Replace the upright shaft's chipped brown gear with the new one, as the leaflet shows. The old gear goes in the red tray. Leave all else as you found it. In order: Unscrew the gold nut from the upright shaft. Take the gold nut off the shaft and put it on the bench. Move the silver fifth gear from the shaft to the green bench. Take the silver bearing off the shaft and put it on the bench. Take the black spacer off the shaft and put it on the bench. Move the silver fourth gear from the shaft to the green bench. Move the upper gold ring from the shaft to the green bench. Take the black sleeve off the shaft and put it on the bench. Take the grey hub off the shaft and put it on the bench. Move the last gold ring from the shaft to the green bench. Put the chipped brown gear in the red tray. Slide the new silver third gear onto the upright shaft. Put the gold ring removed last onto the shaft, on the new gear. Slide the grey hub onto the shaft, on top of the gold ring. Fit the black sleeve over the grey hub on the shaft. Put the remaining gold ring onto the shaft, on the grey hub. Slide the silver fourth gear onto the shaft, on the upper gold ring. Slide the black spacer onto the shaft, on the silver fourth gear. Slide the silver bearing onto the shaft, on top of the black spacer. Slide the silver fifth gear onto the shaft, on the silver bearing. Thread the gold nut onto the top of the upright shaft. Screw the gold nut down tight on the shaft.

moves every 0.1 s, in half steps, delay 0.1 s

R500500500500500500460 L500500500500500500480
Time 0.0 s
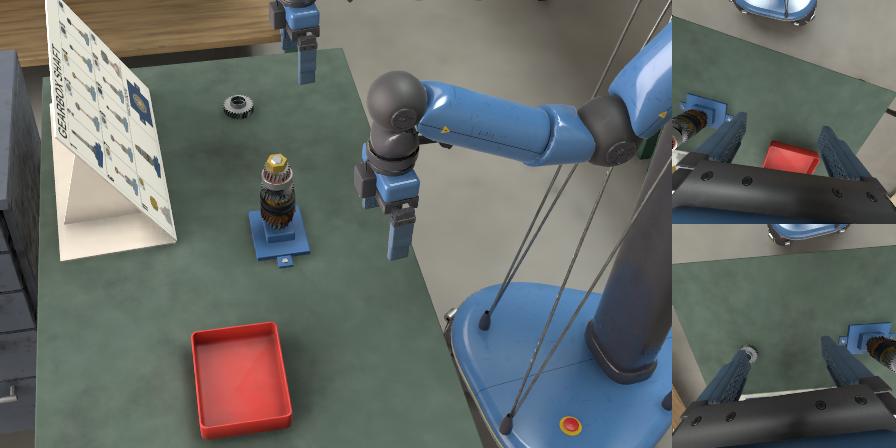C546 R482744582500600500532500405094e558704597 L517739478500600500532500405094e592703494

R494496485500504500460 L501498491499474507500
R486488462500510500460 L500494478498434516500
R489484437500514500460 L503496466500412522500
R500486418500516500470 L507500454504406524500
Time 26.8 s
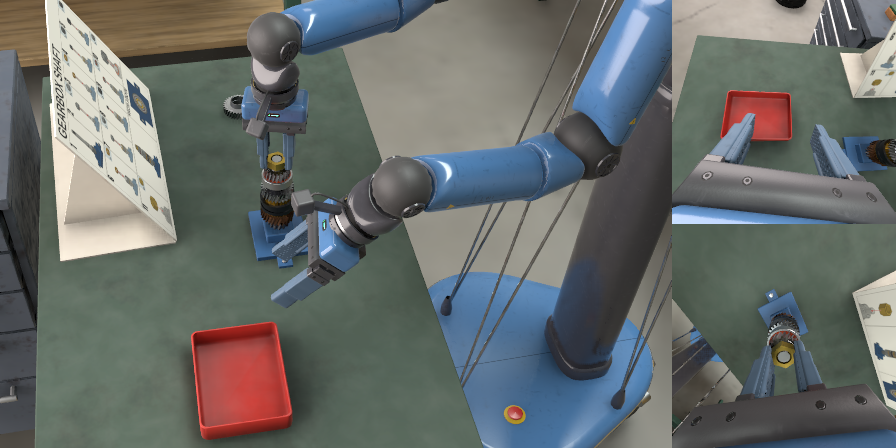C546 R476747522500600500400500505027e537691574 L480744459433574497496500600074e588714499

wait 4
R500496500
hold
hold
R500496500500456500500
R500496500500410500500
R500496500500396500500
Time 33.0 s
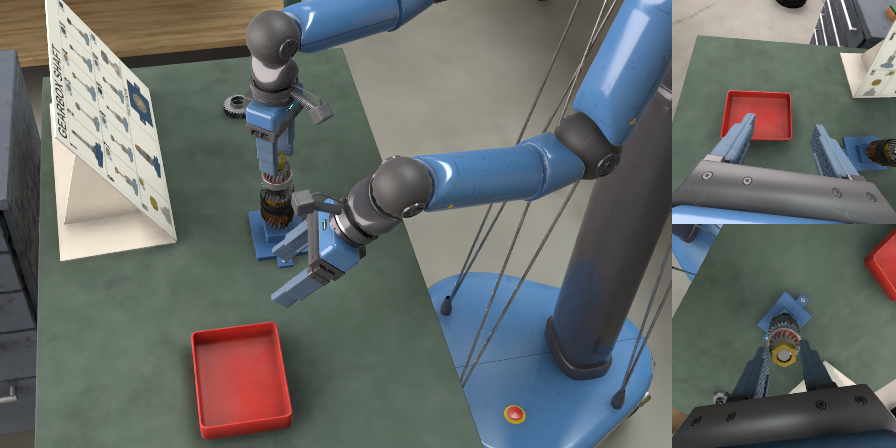C546 R476747522500600500439500421041e536691574 L480744459433574497496500600074e588714499

R502500499500604500500
R502500499500604500500
R500500500500598500500
R501500502500560500500
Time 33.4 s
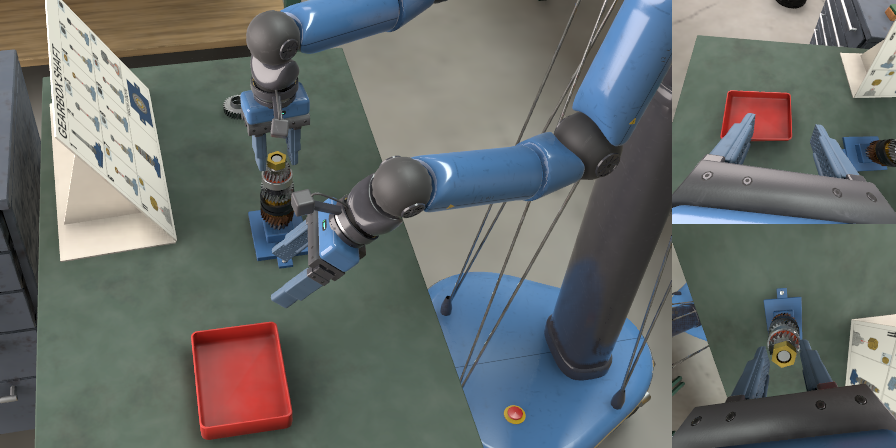C546 R476747521500600500401500488041e536691574 L480744459433574497496500600074e588714499

R501498502500520500500
hold
R500498500500500500476
hold
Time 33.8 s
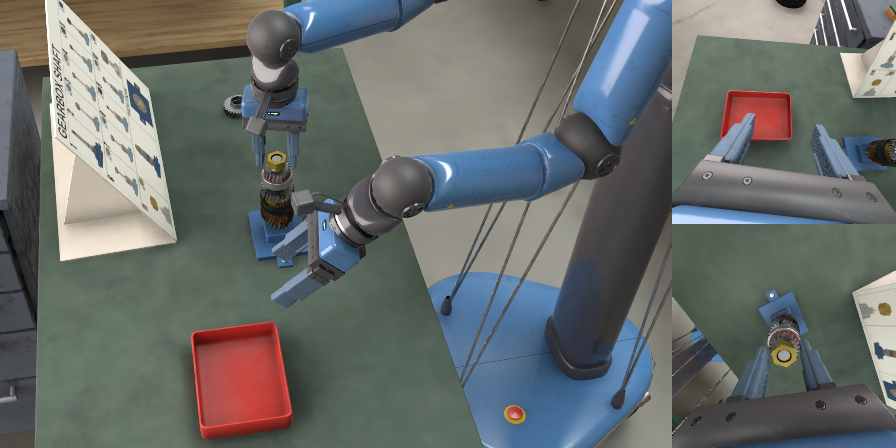C546 R476747522500600500400500506041e536691574 L480744459433574497496500600074e588714499

R500500500
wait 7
R500502500
hold
hold
R502502499500458500500
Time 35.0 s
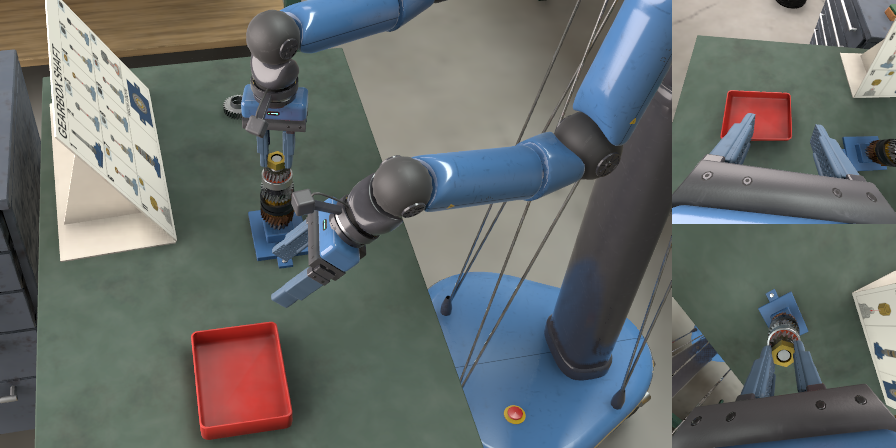C546 R476747522500600500400500506027e536691574 L480743459433574497496500600074e588714499

R502502499500414500500
R502502499500400500500
R500502500500400500500
R500502500500400500500
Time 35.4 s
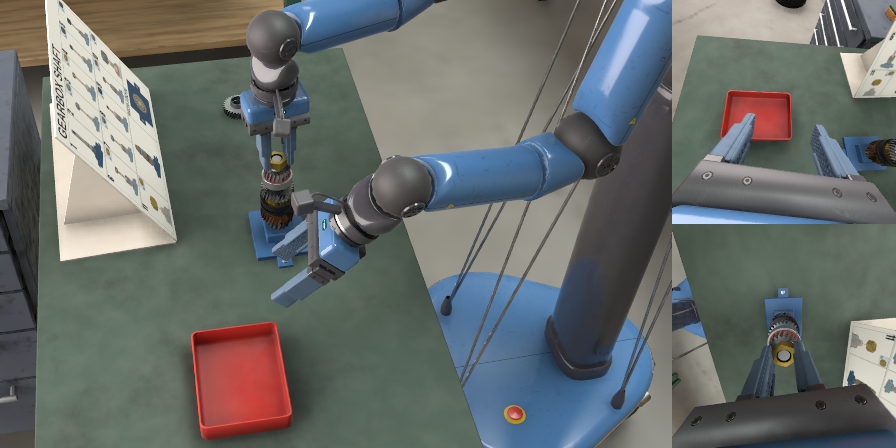C546 R476747522500600500414500448027e536691574 L480744459433574497496500600074e588714499

R502502499500398500500
R502502499500398500500
R502502499500400500500
R502502499500400500500
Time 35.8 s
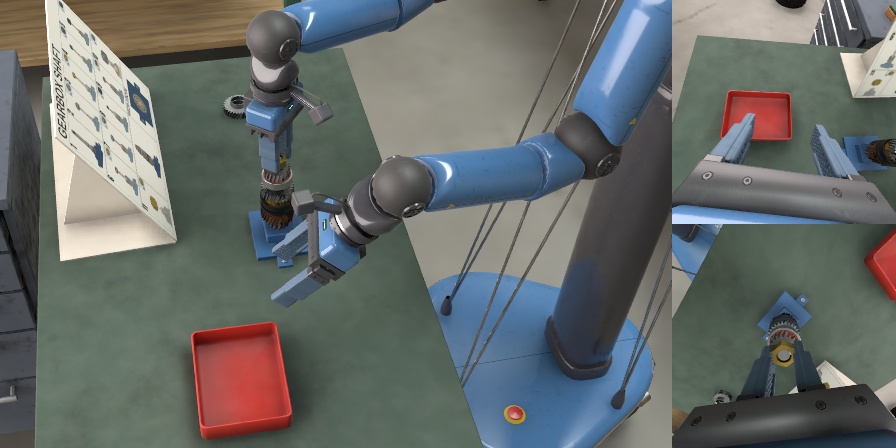C546 R476746522500600500474500403027e536691574 L480744459433574497496500600074e588714499

R502502499500400500500
R502502499500400500500
R502502499500400500500
R502502499500398500500
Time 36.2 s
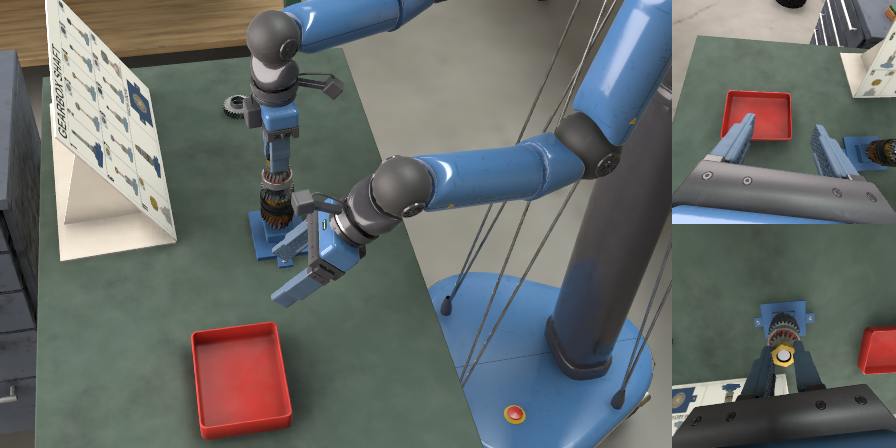C546 R476746522500600500539500408027e536691574 L480744459433574497496500600074e588714499

R502502499500398500500
R502502499500400500500
R500502500500400500500
R500502500500398500500
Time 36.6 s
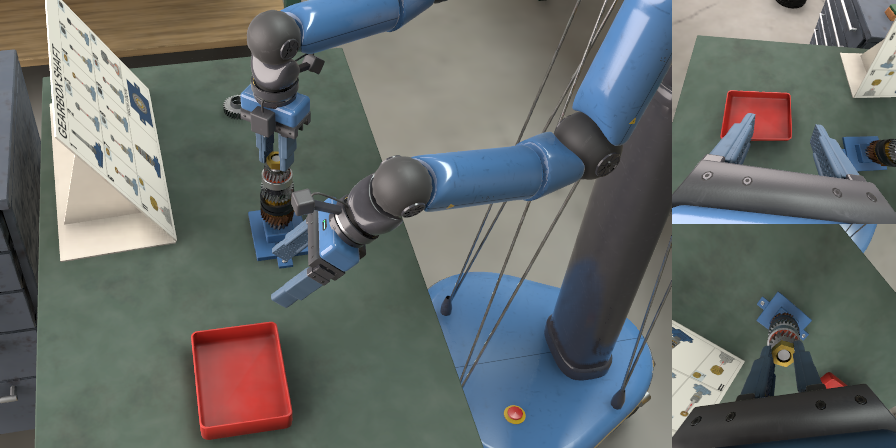C546 R476746522500600500595500470027e536691574 L480744459433574497496500600074e588714499

R500502500500400500500
R500502500500400500500
R500502500500400500500
R500502500500400500500
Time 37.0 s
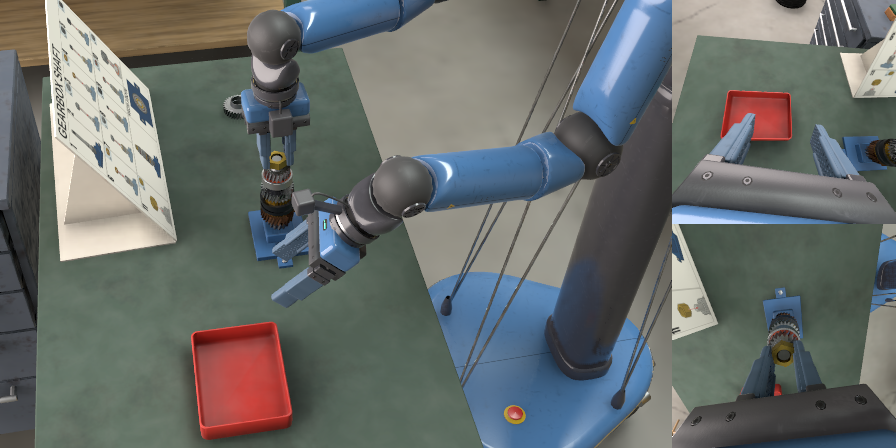C546 R476746522500600500590500544027e536691574 L480743459433574497496500600074e588714499

R500502500500406500500
R500502500500442500500
R500502500500480500500
hold
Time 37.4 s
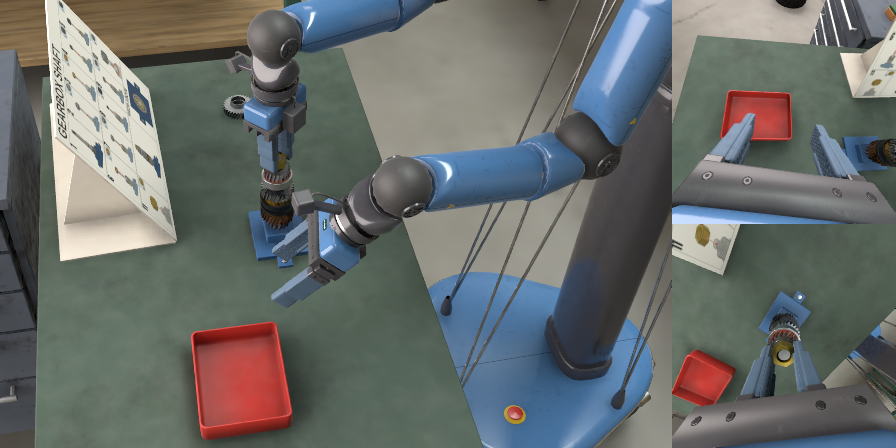C546 R476746521500600500554500584027e536691574 L480744459433574497496500600074e588714499

hold
R501496502
R501492502
R500492500
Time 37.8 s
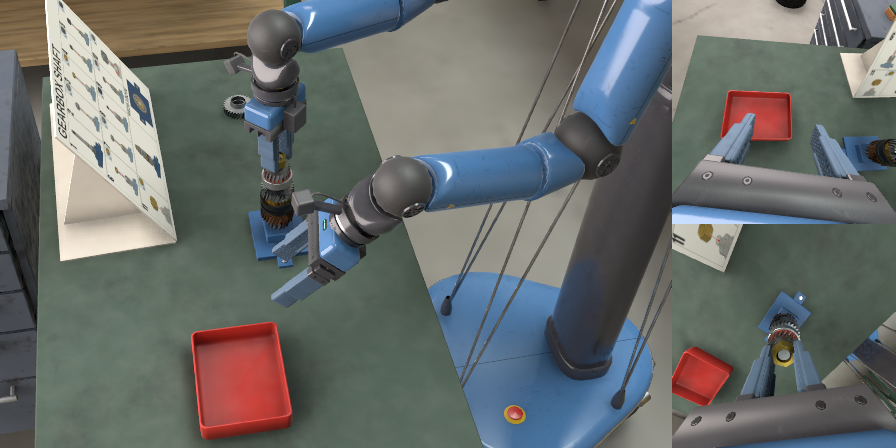C546 R476746522500600500553500585027e537691574 L480744459433574497496500600074e588714499

hold
hold
hold
R500480500
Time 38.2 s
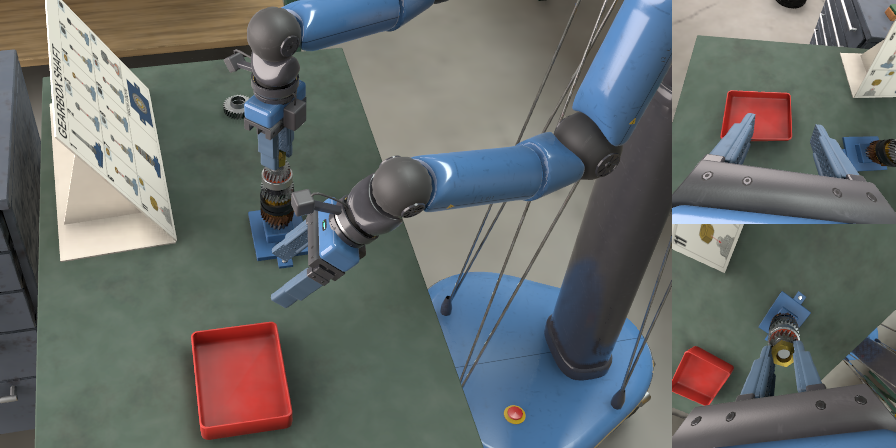C546 R476745522500600500553500585027e537691574 L480744459433574497496500600074e588714499

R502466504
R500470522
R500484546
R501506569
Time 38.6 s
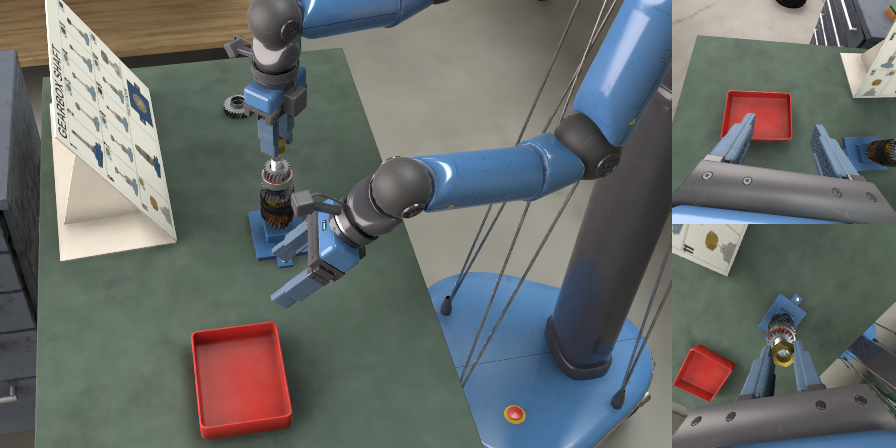C546 R476739526500600500553500585027e537694577 L480744459433574497496500600074e588714499

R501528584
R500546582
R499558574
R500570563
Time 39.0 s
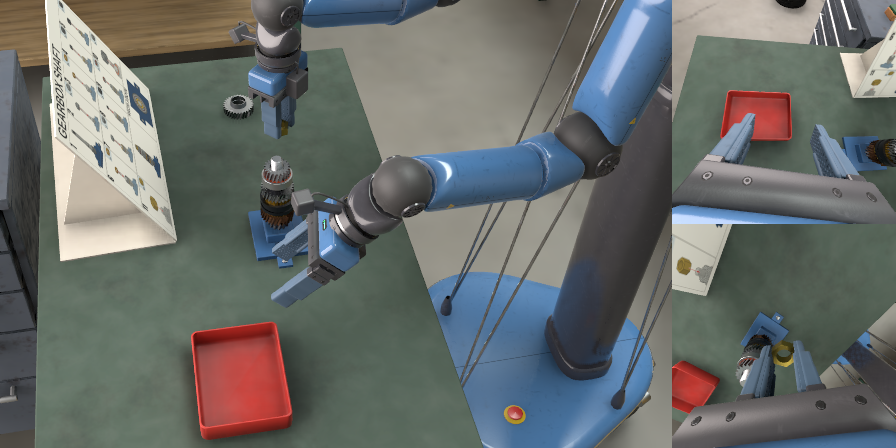C546 R476749544500600500553500585028e542702588 L480743459433574497496500600074e588714499

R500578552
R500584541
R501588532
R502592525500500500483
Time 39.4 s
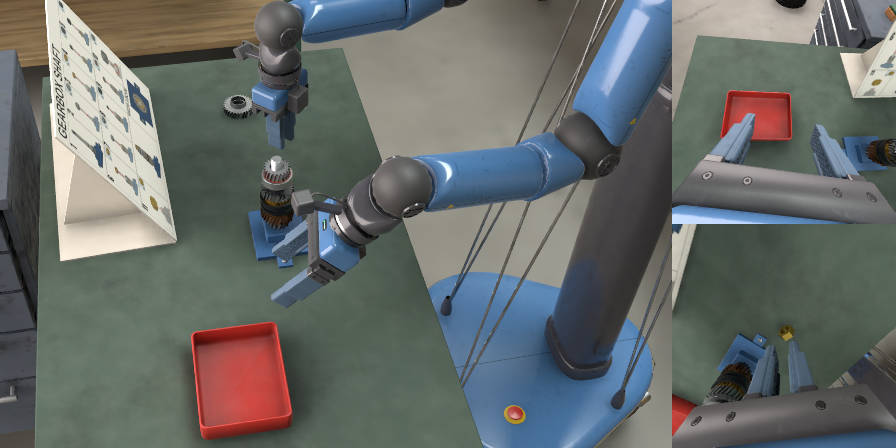C546 R476767554500600500553500585017e546705593 L480744459433574497496500600074e588714499

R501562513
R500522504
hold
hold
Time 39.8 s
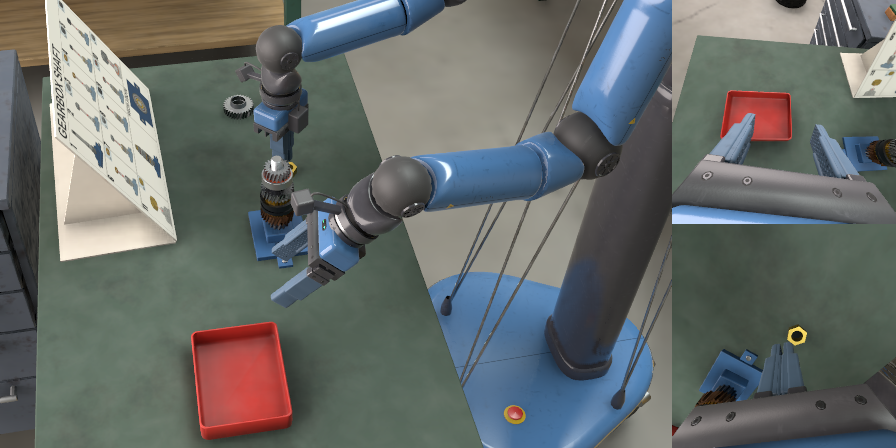C546 R476776556500600500553500585000e545705594 L480744459433574497496500600074e588714499

R509480490491480515540
R519458479484462529540
R533442464484456535540
R538428451488456540540
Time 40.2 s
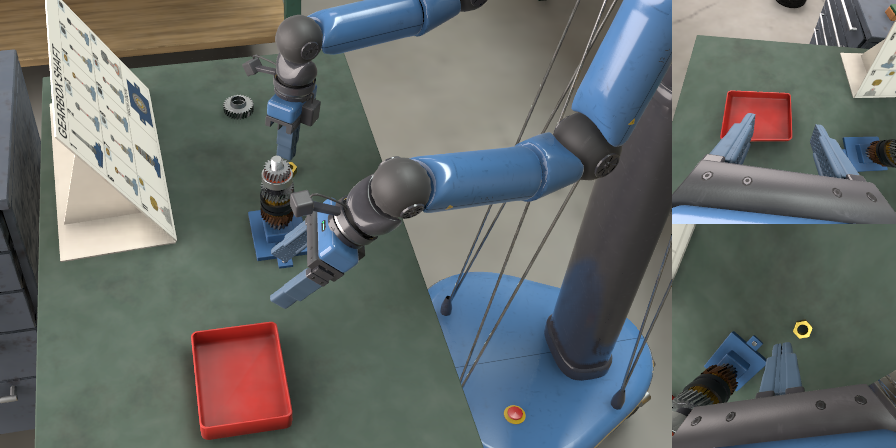C546 R480768551484598490532515594015e558712599 L480744459433574497496500600074e588714499

R537424443496458543540
R535424438501458543528
R530426431506460545500
R519430427513462547500
